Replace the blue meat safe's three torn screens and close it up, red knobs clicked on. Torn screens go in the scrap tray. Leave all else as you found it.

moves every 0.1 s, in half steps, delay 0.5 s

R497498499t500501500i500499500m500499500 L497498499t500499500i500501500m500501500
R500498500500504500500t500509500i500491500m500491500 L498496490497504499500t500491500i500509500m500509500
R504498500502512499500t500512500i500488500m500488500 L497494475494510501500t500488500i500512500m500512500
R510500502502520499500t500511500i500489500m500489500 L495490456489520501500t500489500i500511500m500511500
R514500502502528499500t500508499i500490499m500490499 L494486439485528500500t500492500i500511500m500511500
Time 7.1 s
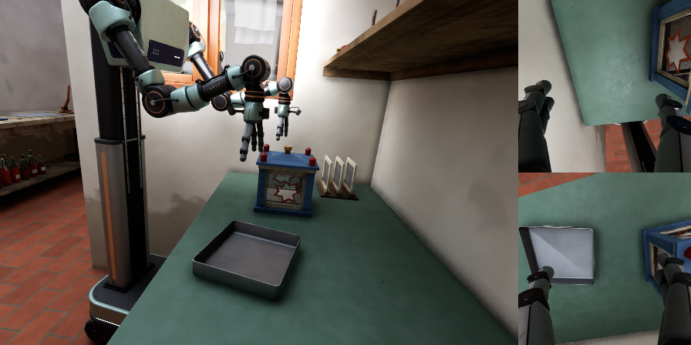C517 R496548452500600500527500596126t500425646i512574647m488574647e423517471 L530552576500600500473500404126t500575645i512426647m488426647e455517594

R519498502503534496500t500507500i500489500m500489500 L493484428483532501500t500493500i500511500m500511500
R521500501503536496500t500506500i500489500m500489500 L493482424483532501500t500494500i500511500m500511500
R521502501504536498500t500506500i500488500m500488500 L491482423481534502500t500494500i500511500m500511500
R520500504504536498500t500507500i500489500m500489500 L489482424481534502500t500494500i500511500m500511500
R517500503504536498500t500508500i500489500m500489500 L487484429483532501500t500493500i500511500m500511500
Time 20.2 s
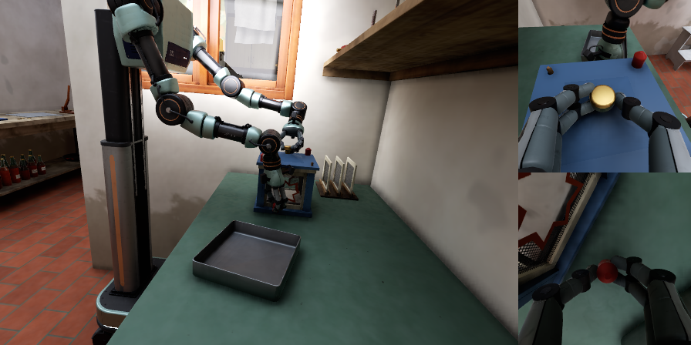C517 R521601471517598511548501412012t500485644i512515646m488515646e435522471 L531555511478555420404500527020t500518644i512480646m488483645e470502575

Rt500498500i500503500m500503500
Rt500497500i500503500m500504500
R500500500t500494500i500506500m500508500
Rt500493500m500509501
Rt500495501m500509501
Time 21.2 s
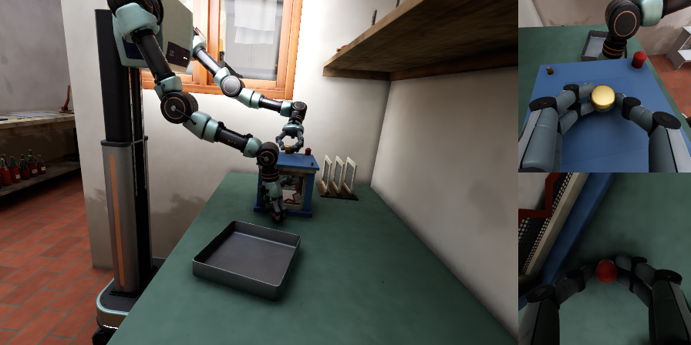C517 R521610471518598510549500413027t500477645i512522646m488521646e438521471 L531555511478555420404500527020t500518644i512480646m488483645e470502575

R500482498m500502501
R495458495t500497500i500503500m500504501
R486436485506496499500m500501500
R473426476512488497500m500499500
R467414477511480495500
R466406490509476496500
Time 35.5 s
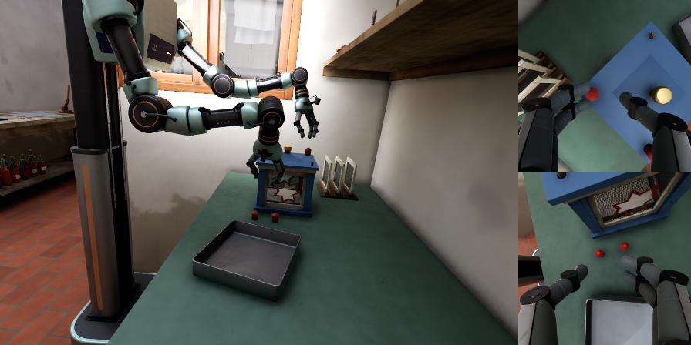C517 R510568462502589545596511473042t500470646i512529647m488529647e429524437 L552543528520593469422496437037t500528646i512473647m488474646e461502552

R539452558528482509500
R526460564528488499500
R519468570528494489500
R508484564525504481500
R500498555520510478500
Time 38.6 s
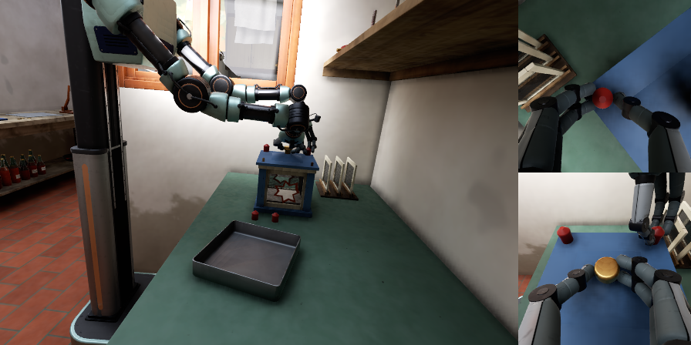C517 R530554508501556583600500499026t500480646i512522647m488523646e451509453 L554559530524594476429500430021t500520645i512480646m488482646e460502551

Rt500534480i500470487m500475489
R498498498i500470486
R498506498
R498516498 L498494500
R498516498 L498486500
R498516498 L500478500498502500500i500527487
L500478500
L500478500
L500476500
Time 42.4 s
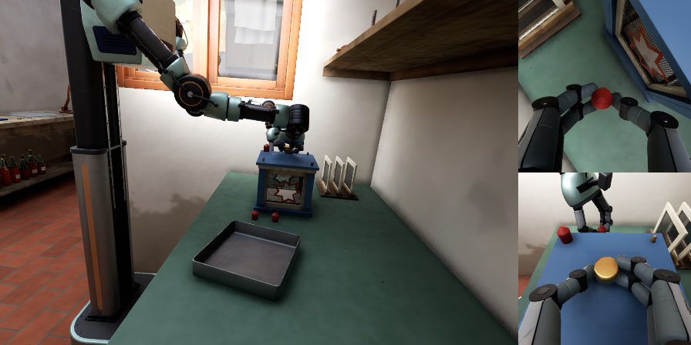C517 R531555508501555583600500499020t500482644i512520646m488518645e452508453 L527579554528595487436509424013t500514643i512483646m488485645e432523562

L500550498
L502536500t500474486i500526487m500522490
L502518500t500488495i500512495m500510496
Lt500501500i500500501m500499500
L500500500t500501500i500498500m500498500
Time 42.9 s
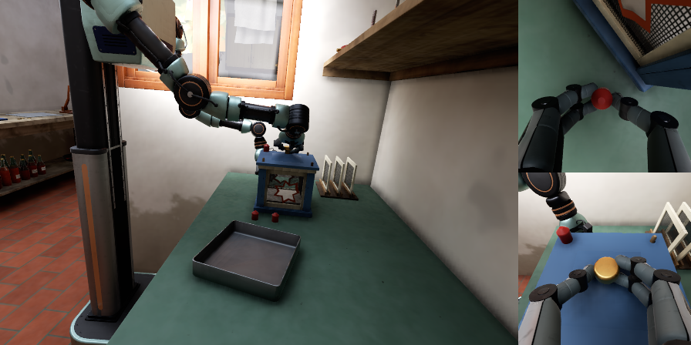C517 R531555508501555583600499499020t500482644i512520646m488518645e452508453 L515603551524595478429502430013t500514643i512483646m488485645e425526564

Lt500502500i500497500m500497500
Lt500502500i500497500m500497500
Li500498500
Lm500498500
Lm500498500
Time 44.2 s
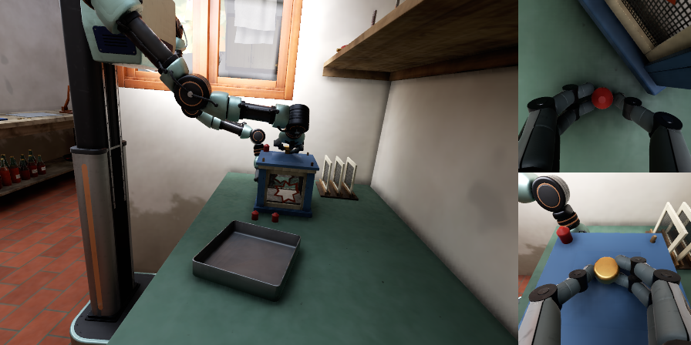C517 R531555508501555583600500499020t500482644i512520646m488518645e452508453 L515610551524595479429502430022t500519643i512479646m488480645e428525563

L485402507495520505500t500504501m500497501
L485398497499528504500
L488398488501534504500
L495402483500532502500
L500400478500528502500
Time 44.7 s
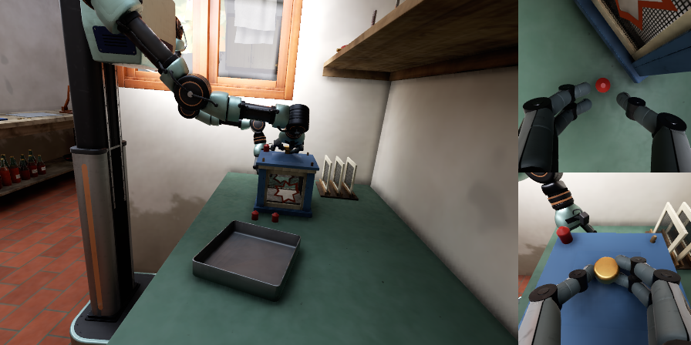C517 R531555508501555583600500499020t500482644i512520646m488518645e452508453 L513594554521594474429496430033t500525644i512474646m488475646e423526567

L504406465496522503500
L508410454496522501500
L508434444497522496500
L507462440500522492500
L503486451502520491500
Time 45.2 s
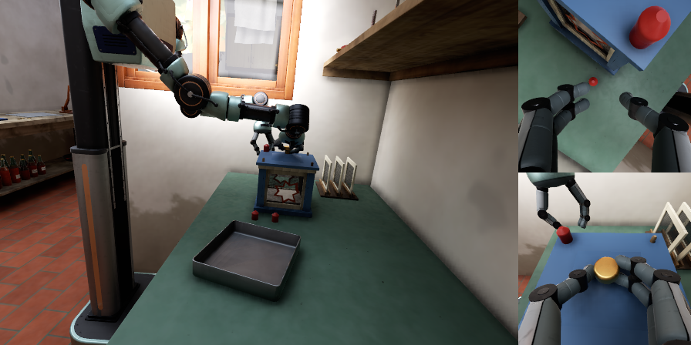C517 R531555508501555583600500499020t500482644i512520646m488518645e453508453 L509567552511594469413494451037t500528645i512473646m488473647e424525571

L502502469505514493500
L500506488503506495500
hold
hold
L502500500
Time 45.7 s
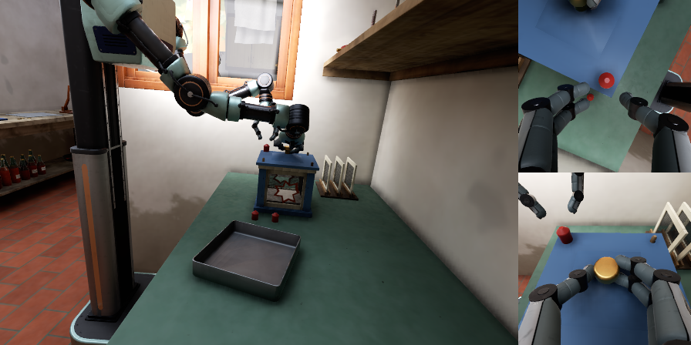C517 R531555508501555583600500499020t500482644i512520646m488518645e452508453 L510549538508594466404497470037t500528645i512473646m488473647e432523561

L502502498t500497500i500504500m500504500
L502512498t500496499i500503499m500503499
L501524496498500500500t500484495i500512497m500513497
L501532494t500497500i500502500m500503500
L503534493t500488497i500510498m500510498
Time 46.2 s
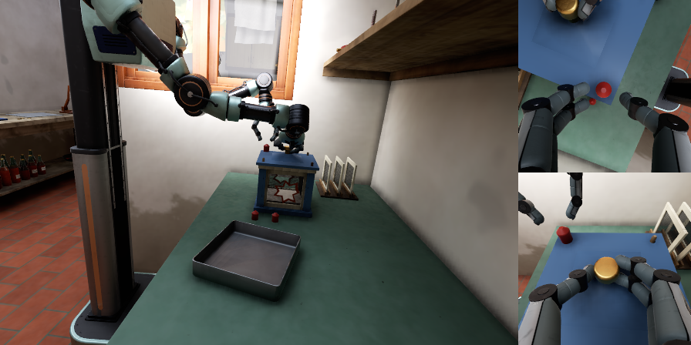C517 R531555508501555583600500499020t500482644i512520646m488518645e452508453 L510550536509594467403500475037t500528645i512473646m488473647e431523556

L503528495t500503503i500499502m500499502
L501524496t500500502i500502501m500502501
L502518498500500500500t500506503i500501502m500497502
Lt500493497i500506498m500506498
Lt500479490i500516493m500516493
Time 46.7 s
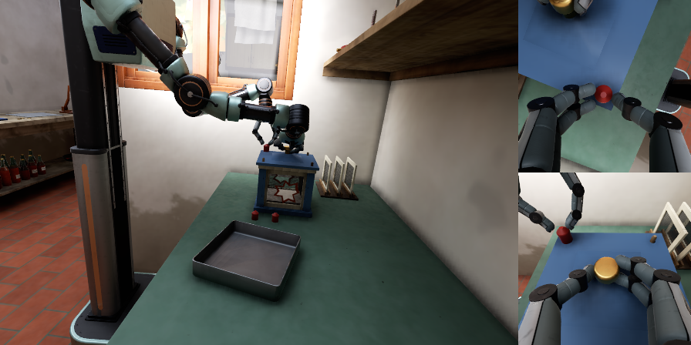C517 R531555508501555583600500499020t500482644i512520646m488518645e452508453 L511555535509594467403500475021t500518643i512480645m488481645e430524555

L500500500t500469482i500523488m500525488
Lt500476488i500519492m500518493
Li500518493
Lt500478490
hold
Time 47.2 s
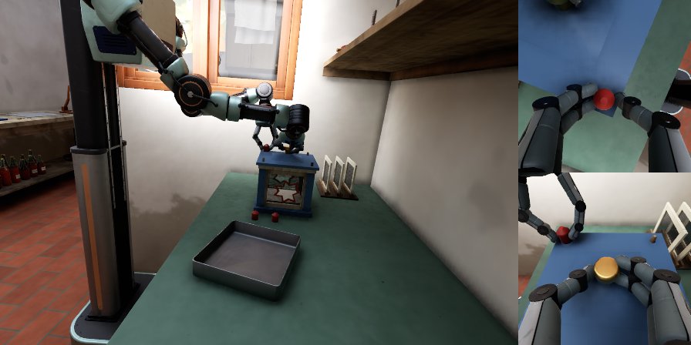C517 R531555508501555583600500499020t500482644i512520646m488518645e452508453 L511559534509594467403500475017t500518644i512484646m488484646e429524555

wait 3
L502496500
hold
hold
L502488500
L502478500
L500474502t500476487i500519491m500518492
L500476500t500472485i500522490m500521491
L500476500t500478489i500518492m500517493
L500476500
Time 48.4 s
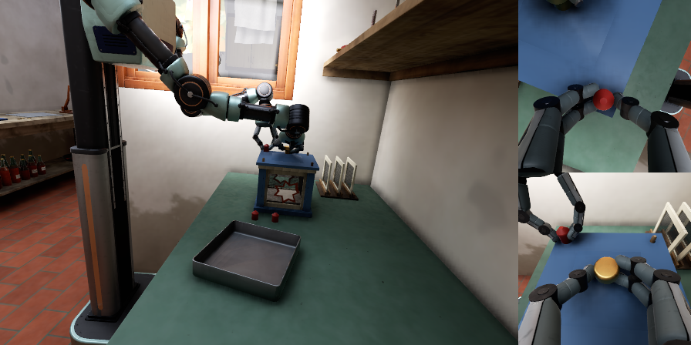C517 R531555508501555583600500499020t500482644i512520646m488518645e452508453 L511559534509594467403500475014t500516644i512485646m488485645e429524555

L500484500
hold
hold
L500500500
hold
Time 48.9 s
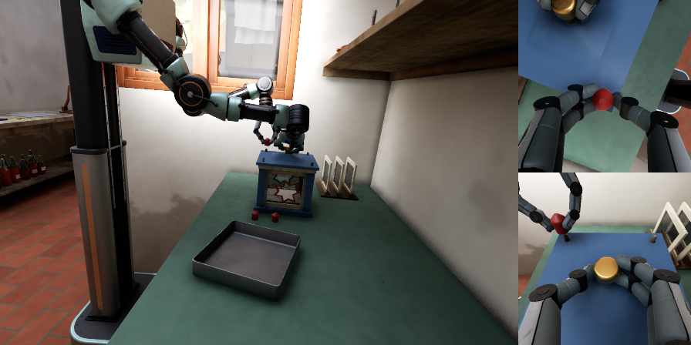C517 R531555508501555583600500499020t500482644i512520646m488518645e452508453 L511552534509594467403500475014t500516644i512485646m488485645e431523555

hold
hold
L500502500
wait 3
L497500515502500502500
L494502532507498503500
L488520555511498502500
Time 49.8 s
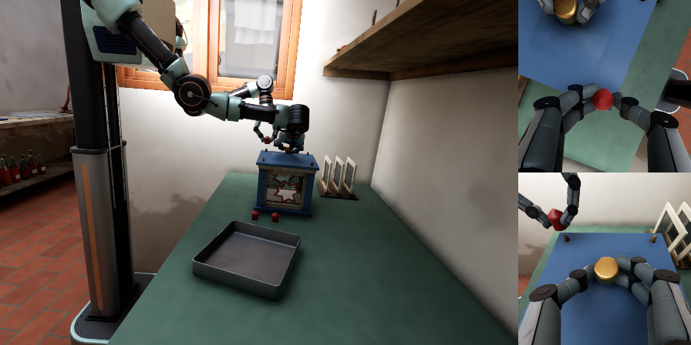C517 R531555508501555583600500499020t500482644i512520646m488518645e452508453 L511551534509594467403500475014t500516644i512485646m488485645e431523554

L481544571512500500500
L475570562510504498500
L472590544505508495500
L467598520499510492500
L464600505497508493500
L463604497495504495500t500477489i500520491m500519492
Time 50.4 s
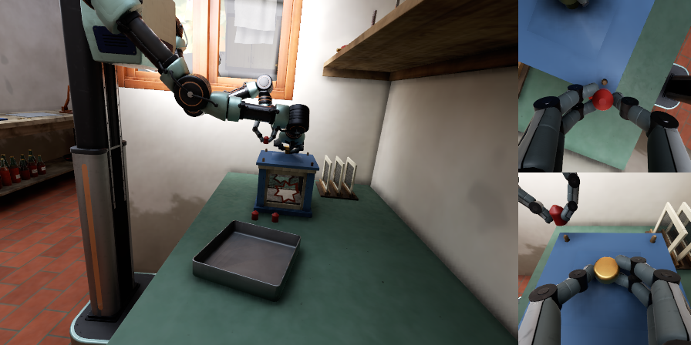C517 R531555508501555583600500499020t500482644i512520646m488518645e452508453 L509553540508595471403500474014t500516644i512485646m488485645e430524559

L468600492492500500500
L481600485491494506500
L496596480491490508500t500473486i500522489m500522490
L501582486495492505500t500470483i500525487m500524488
L501560496t500469481i500526486m500526487
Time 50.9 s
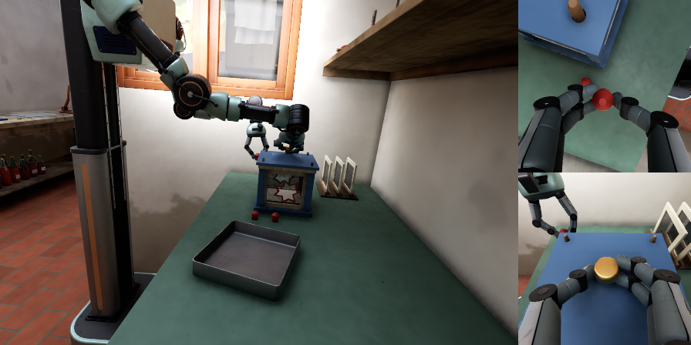C517 R531555508501555583600500499020t500482644i512520646m488518645e452508453 L501577550510596473402505480014t500516644i512485646m488485645e416528568

L500544500
L502528500t500476488i500520491m500520491
L500514500t500492497i500507498m500507498
L500504500t500501500i500499500m500499500
Lt500502500i500498500m500498500
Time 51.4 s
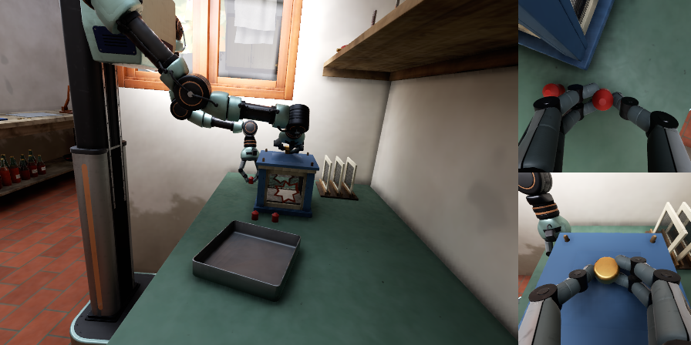C517 R531555508501555583600500499020t500482644i512520646m488518645e453508453 L497603547508594467403500475013t500515644i512485645m488485645e415528566

Lt500502500i500497500m500496501
Lt500503500i500496500m500495501
Lt500505501i500494501m500491502
Lt500506501m500489502
L500502500t500504501m500487503
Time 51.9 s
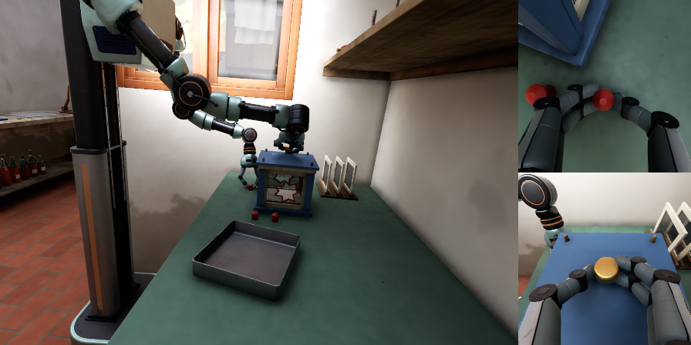C517 R531555508501555583600499499020t500482644i512520646m488518645e453508453 L497609547509594467403500475015t500517644i512485646m488485645e417528565

Li500498500m500487503
Lm500487503
Lm500487504
Lm500487504
hold
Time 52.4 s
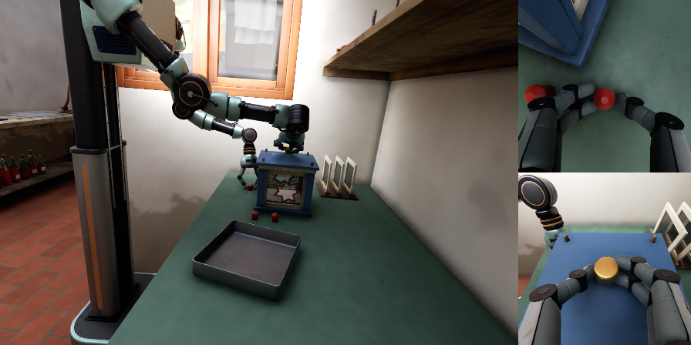C517 R531555508501555583600499499020t500482644i512520646m488518645e453508453 L497610547509594467403500475025t500523645i512478646m488483644e417528565

hold
R498502498 L501490504m500488503
R498488498 L499476506
R498470498 L499468506m500497501
R496454499 L494468503m500507499
R496452499 L492478501m500509498
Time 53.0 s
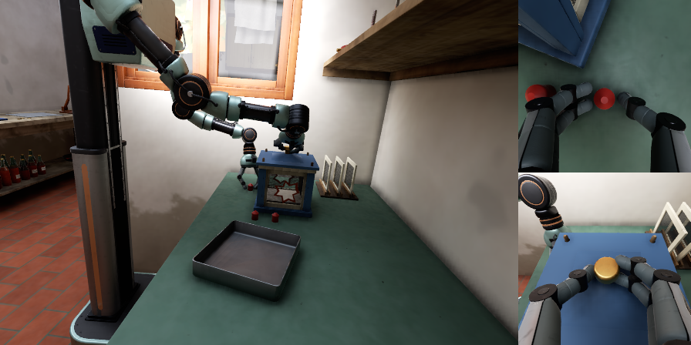C517 R531555508501555583600499499020t500482644i512520646m488518645e453508453 L497609547509594467403501475031t500525645i512477647m488477646e417528565

R496462499
R498478498 Lm500504499
R498490500
hold
hold
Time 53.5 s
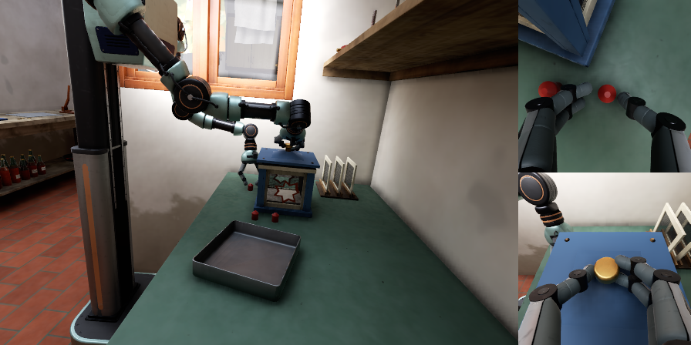C517 R531551508500556583600501499020t500482644i512520646m488518645e451509453 L497604548508594467403500475036t500525645i512476647m488468648e415528567

hold
hold
L496498499
L496496499
hold
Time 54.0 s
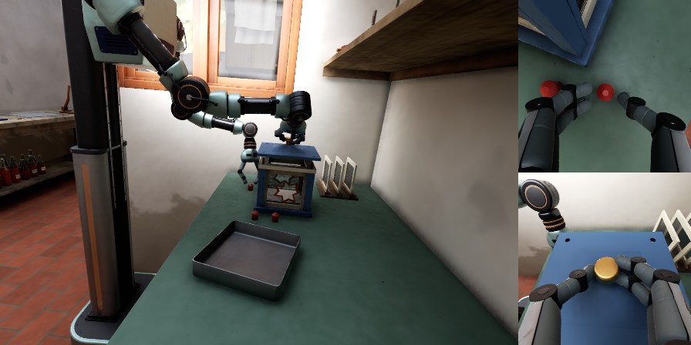C517 R531546508501556583600500499020t500482644i512520646m488518645e450509454 L497603548508594467403500475032t500525645i512476647m488476647e414528567

hold
hold
R495474493502500500500 L484484503504502499500
R491454483506502499500 L469466510506502501500
R471454455512504500500 L450448515510504500500
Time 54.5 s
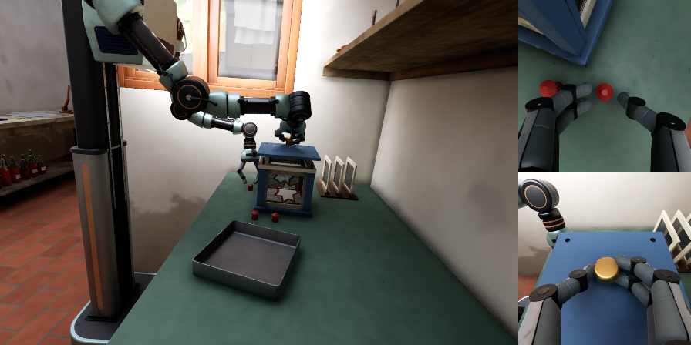C517 R531546508501556583600500499020t500482644i512520646m488518645e450509454 L497603548509594467403500475032t500525645i512476647m488476647e414528567

R450468426516506501500 L437438520514506499500
R437486412514502499500 L427434522516506499500
R428502410512498500500 L421432523518508501500
R423514417508494499500 L421436523519508503500
R421520425504490497500 L423438525517508503500
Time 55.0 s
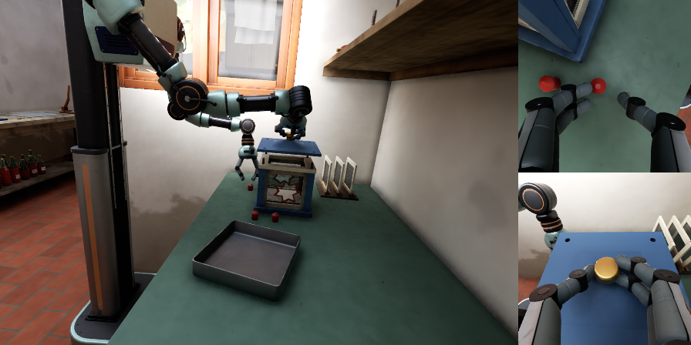C517 R530540506502554584600500498020t500482644i512520646m488518645e449510453 L492598550508595470403500476032t500525645i512476647m488476647e410529567

R420522430499488496500 L421438525517508505500
R414524433497486496500 L419438525517508505500
R413524435497482496500 L421442525517508503500
R411524437495480497500 L429448523515508503500
R411524437493480497500 L444460518511506502500
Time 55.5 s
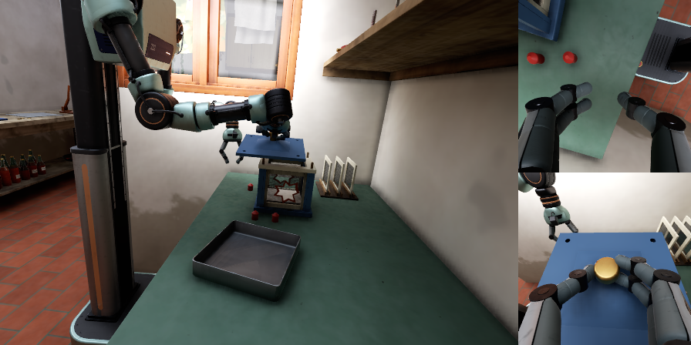C517 R511539483502545589600499499020t500482644i512520646m488518645e433521436 L472581556506599485402504483032t500525645i512476647m488476647e391528569

R412526441493478495500 L464474513509502502500
R412526443493476495500 L481488508
R409526440491474496500
R411522439491474496500
R412522441491472496500
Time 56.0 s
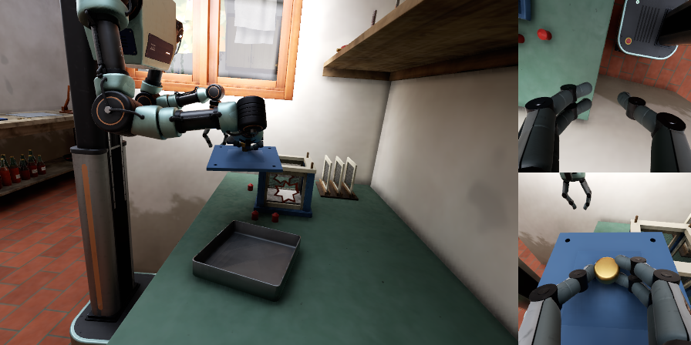C517 R488547465490548587599496514020t500482644i512520646m488518645e416524419 L452565563503600499400503491032t500525645i512476647m488476647e374524571

R411522439491470496500
R411522437491468498500
R415520437493466497500
R417520434493464495500
R418520432493464495500
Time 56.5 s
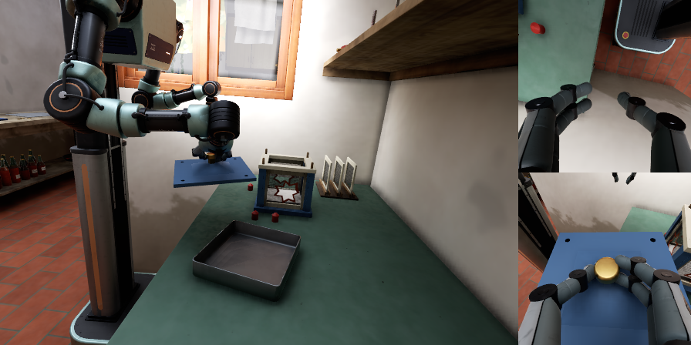C517 R464554448473555579593494536020t500482644i512520646m488518645e401519403 L449563564502600502400502491032t500525645i512476647m488476647e370523571

R420520430493462497500
R426518428493462497500
R432518429493462497500
R435518427495460497500
R441518425495460497500
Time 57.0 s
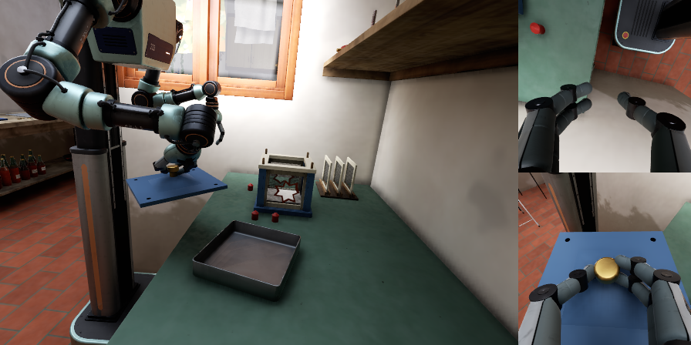C517 R440561430453562563577494563020t500482644i512520646m488518645e390511391 L449563564502600502400502491032t500525645i512476647m488476647e370523571

R446516429496462499500
R448518426498460498500
R454518427498460498500
R460518426498460498500
R464518429498462500500
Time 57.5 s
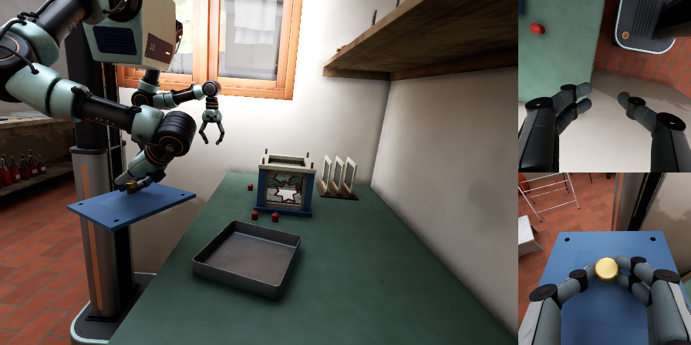C517 R421567410436566540550495587020t500482644i512520646m488518645e384502383 L449563564502600502400502491032t500525645i512476647m488476647e370523571

R466520429498460500500
R471520432498462498500
R475520431498460498500
R479520433496460501500
R482520436496460501500
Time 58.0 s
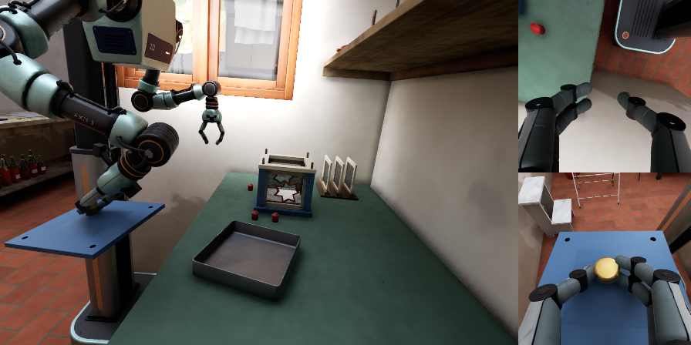C517 R408573388427567513515497599020t500482644i512520646m488518645e380497380 L449563564502600502400502491032t500525645i512476647m488476647e370523571

R487520441496462501500
R491520443496462503500
R496518444496462503500
R500518445496460501500
R505518450496460501500
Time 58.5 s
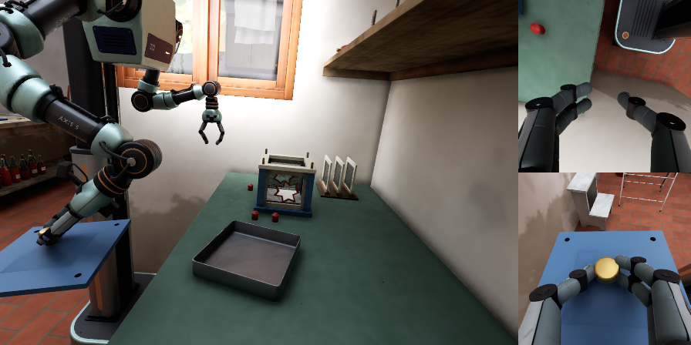C517 R401579368427567485478499598020t500482644i512520646m488518645e377497381 L449563564502600502400503491032t500525645i512476647m488476647e370523571

R510516453496462501500
R514514457496462501500
R519512458494460501500
R522510463494462501500
R526508467494462501500
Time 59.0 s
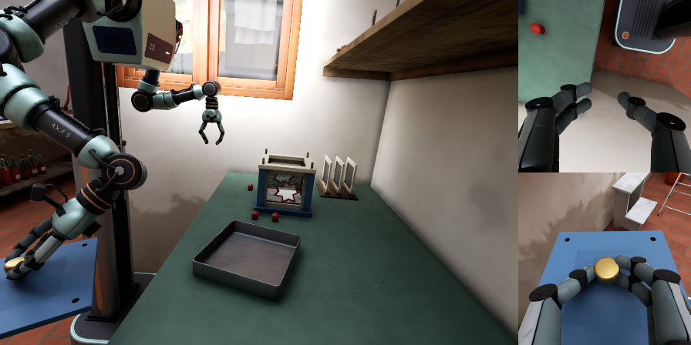C517 R400585351437565458445501583020t500482644i512520646m488518645e374499384 L449563564502600502400502491032t500525645i512476647m488476647e370523571

R531508468494460501500
R533506471496460499500
R538502473496462499500
R542498472494462499500
R542496476494462499500
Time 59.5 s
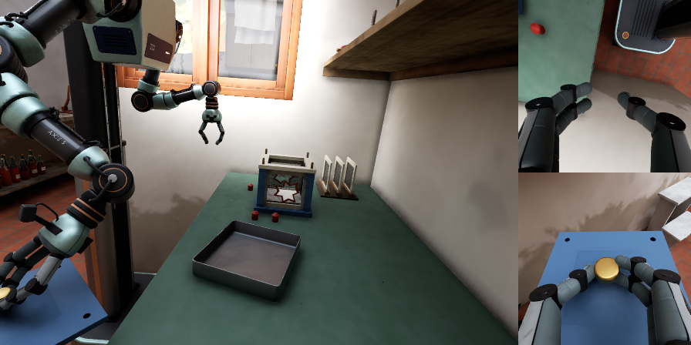C517 R405590339455562435419502559020t500482644i512520646m488518645e372502387 L449563564502600502400503491032t500525645i512476647m488476647e370523571

R545494477496460499500
R545492479496462499500
R547488481496462499500
R549484481496462499500
R552482482498462498500t500533481m500473487
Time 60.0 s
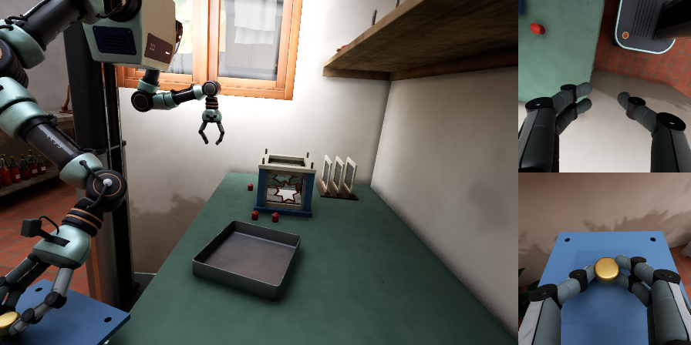C517 R416591330482558421403504526020t500482644i512520646m488518645e370503389 L449563564502600502400503491032t500525645i512476647m488476647e370523571

R550480485498462500500
R550476485496460501500
R550472487498460502500
R547472489499462504500
R545472492499464504500
